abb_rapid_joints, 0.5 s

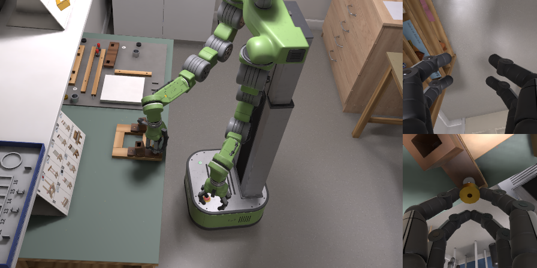R joints -47 32 44 24 144 125 -47, 442 236 75, -12 7 -99, -63 -78 2, 21, tips 19 -18 146, 18 19 146, -18 6 146, -18 -5 146. L joints 62 -22 53 86 106 163 17, 241 503 38, -1 0 -100, -88 47 1, 50, tips 18 33 146, 18 -33 147, -18 -33 147, -18 33 147. Torso joints 677. Base. Camera 586 1429 1579, -17 -63 -76, -98 15 10
T_ROB_R: MoveAbsJ [-46.6,31.7,43.8,23.7,143.9,125.3,-46.9], vmax, fine, tool0;
T_ROB_R: g_MoveTo 20.9;
T_ROB_R: Set_thumb [18.7,-18.2,145.9];
T_ROB_R: Set_index [18.4,18.7,145.8];
T_ROB_R: Set_middle [-18.4,6.0,145.8];
T_ROB_R: Set_ring [-18.4,-4.5,145.9];
T_ROB_L: MoveAbsJ [62.0,-21.7,52.9,86.5,106.2,163.0,16.6], vmax, fine, tool0;
T_ROB_L: g_MoveTo 50.2;
T_ROB_L: Set_thumb [18.5,33.0,146.5];
T_ROB_L: Set_index [18.4,-33.2,147.0];
T_ROB_L: Set_middle [-18.4,-33.3,146.8];
T_ROB_L: Set_ring [-18.4,33.2,146.9];
Set_torso [676.6];
Set_base [0.0,0.0,0.0];

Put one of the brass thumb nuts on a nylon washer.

T_ROB_R: MoveAbsJ [-46.4,30.5,43.1,25.3,145.5,123.1,-46.3], vmax, fine, tool0;
T_ROB_R: g_MoveTo 6.1;
T_ROB_R: Set_thumb [18.6,-5.5,141.1];
T_ROB_R: Set_index [18.4,1.3,139.4];
T_ROB_R: Set_middle [-18.4,-12.3,136.3];
T_ROB_R: Set_ring [-18.4,13.0,136.4];
T_ROB_L: MoveAbsJ [62.0,-21.6,52.9,86.4,106.2,163.0,16.5], vmax, fine, tool0;
T_ROB_L: g_MoveTo 50.3;
T_ROB_L: Set_thumb [18.5,33.8,146.5];
T_ROB_L: Set_index [18.4,-33.8,147.0];
T_ROB_L: Set_middle [-18.4,-33.9,146.8];
T_ROB_L: Set_ring [-18.4,33.6,146.9];
Set_base [-0.2,0.0,0.0];
